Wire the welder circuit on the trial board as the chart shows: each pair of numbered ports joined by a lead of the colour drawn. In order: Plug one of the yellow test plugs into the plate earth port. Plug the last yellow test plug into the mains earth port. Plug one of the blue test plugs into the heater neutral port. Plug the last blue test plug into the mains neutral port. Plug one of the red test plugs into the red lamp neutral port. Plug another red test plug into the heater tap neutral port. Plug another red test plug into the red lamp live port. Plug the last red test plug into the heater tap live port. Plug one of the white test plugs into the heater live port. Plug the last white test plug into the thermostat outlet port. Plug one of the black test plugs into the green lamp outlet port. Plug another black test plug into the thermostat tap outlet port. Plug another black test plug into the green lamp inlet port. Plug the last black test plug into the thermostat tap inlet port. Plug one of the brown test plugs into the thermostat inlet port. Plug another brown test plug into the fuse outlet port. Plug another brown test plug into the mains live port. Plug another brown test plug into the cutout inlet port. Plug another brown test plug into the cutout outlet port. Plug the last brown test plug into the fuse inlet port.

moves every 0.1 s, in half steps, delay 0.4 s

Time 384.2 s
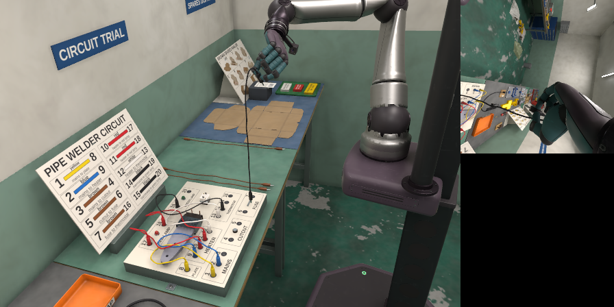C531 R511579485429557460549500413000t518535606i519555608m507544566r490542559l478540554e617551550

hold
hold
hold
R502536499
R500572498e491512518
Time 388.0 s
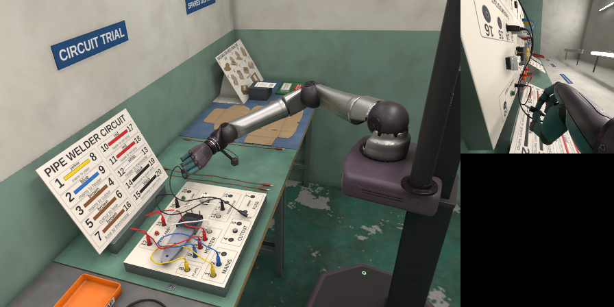C531 R444676523416551483500469405000t519535606i519555608m507544566r490542559l478541553e568630578

R497516489535500500500m500500499r500500499l501500499
R495518488537502501500
R497522487537500501500l500500499
R497524489533500500500
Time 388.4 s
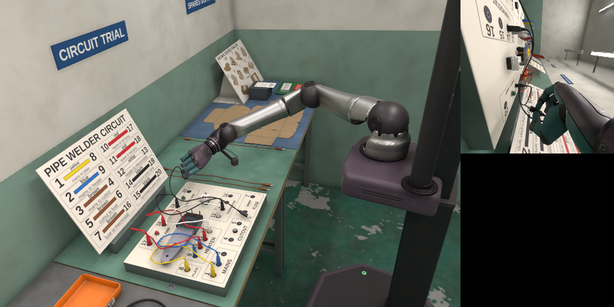C531 R444677523416552485500472404000t519535606i519555608m507544566r490542559l478541554e567627578

R498524493523500500500
R501518496
R502512499
hold
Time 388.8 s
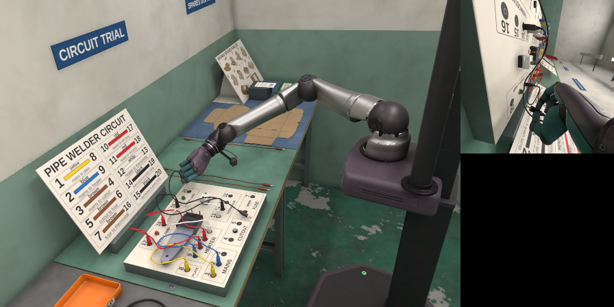C531 R443680522416554496500492400000t518535606i519555608m507544565r490542558l478541553e563620576

hold
hold
hold
R504500499
